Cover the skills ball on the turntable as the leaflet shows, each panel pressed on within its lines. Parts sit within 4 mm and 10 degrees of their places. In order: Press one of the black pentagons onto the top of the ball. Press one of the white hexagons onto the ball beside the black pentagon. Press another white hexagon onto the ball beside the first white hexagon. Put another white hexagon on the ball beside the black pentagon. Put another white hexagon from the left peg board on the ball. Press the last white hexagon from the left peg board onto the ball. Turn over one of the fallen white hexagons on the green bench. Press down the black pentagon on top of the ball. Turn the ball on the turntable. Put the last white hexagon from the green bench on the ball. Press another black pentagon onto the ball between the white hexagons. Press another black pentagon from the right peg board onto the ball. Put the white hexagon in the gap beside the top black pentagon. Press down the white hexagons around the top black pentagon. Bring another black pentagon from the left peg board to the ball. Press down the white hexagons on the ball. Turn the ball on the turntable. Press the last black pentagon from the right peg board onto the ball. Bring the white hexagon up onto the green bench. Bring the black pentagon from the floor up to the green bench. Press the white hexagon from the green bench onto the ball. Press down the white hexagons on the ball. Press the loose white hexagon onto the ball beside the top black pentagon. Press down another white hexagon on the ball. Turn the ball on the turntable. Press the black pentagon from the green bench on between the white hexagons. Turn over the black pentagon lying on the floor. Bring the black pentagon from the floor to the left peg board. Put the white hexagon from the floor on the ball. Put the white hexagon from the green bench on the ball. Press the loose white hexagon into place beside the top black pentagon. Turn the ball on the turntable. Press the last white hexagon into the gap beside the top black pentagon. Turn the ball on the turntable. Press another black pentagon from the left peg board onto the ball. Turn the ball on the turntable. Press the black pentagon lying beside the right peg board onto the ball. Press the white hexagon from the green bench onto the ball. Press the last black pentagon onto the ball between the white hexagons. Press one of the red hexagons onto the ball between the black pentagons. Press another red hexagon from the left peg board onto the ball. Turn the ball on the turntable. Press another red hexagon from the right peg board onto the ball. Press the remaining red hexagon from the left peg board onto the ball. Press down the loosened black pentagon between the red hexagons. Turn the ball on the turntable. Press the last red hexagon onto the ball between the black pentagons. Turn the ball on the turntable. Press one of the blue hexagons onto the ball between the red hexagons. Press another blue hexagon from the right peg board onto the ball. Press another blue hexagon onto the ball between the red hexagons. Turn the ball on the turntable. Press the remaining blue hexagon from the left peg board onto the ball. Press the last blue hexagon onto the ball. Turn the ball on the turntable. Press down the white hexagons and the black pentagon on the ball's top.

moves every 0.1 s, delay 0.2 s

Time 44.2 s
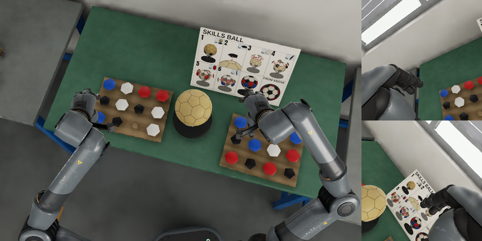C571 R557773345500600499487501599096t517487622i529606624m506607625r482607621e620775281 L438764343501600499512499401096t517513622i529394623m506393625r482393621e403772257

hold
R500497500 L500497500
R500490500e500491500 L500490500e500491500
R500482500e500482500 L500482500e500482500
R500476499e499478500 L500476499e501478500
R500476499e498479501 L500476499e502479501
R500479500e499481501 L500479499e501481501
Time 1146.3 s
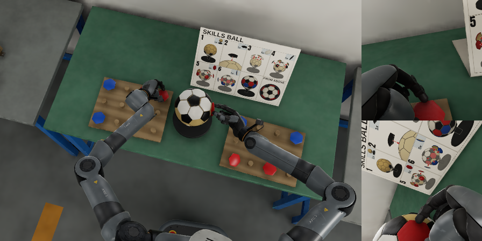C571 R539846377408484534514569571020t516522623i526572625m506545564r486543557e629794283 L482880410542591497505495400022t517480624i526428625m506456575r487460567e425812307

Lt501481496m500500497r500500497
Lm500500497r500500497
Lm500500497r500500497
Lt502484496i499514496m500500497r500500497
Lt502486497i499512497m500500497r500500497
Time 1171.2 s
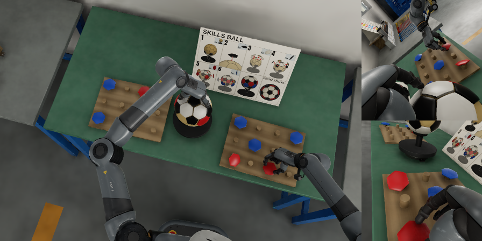C571 R599881326470591472440505580021t516521623i526571625m506545564r486543556e646797244 L518830382501600501404501527066t518510623i529398624m506456575r487460567e442793320

L501505501500507501500t498487503i499511502
Rt501511498i499490498 Li499511502
Rt501510498i499491498 Lt498485503i499511502
Li499512502
R501501501t502509498 L501504502t499487503i499510503
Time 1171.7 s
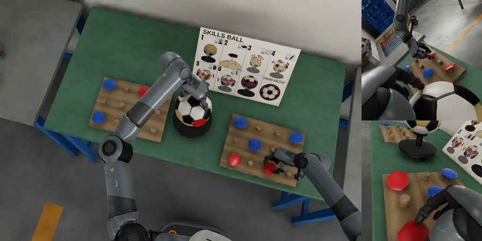C571 R599881326470591472440505580021t516521624i526571625m506545564r486543556e646797244 L518830381501600500410501543065t517510623i529399624m506456575r487460567e450793322

R501499501t502508498i500492498 L501501502t499487503
R500495501t502507499i500493499 L501497502t499489503i499508503
R500492501t501505499i499495499r500499501 L501494501
R499488503499501501500m500499501r500499502 L501492502500499500500i499506502
R496483505497504504500m500499502 L501491503501497500500t500496501i500502501
R495481507494506507500 L502492507501494500500t500501500i500498500
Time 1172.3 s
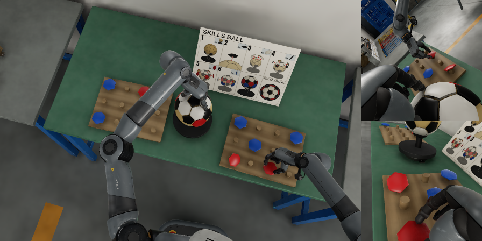C571 R599879326470591472441505580021t516521623i526571625m506545564r486543556e646796244 L519828382500600500410500544058t516504624i528403626m506456575r487460567e451792322

R494482508492509509500 L504494511501489500500t501508498i501493498
R493484511491511511500 L505497515501485499500t502509498i501492498
R491485513491512513500 L504500519502481498500t501508498
R488486516490513513500 L501503523501477497500t501496500i500504500e492499499
R486487517490513513500t501506499 L497505525500474495500t500488500i499512500
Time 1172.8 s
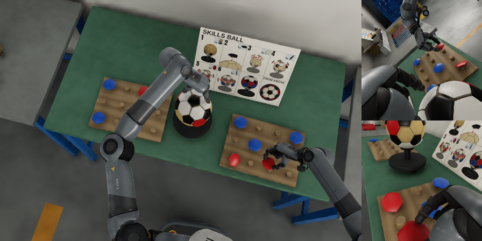C571 R596869330454582467451508587020t516521623i526571625m506544566r487542558e646796245 L520825386500600501404500529061t516506624i528400626m506456575r487460567e451790322

R483488518490513513500 L492505526499473494500t500487500i499511500
R483489520490513513500m500500499e497506511 L488506525498473494500t499490499i499509499
R481491521490513513500t501507499i499493498e496506514 L483508524497473494500t500490500i499510500
R480491522490513513500t501506499i499494498r500500499 L479510523497473493500t500487500i499511500
R479492522490513513500t501507499 L475512522496473492500t500489500i499512500
